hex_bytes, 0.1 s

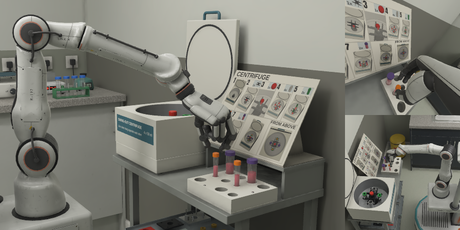R 140 373 1441, 9 96 25, 93 1 -37, 32, tips 22 40 177, 34 93 178, 9 93 178, -14 57 94, -30 56 85. Base. Camera 531, 0 19 98, 100 0 0

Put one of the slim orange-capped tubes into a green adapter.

800800800800800800C2E800800800800800800800800800800800800800800800800800800
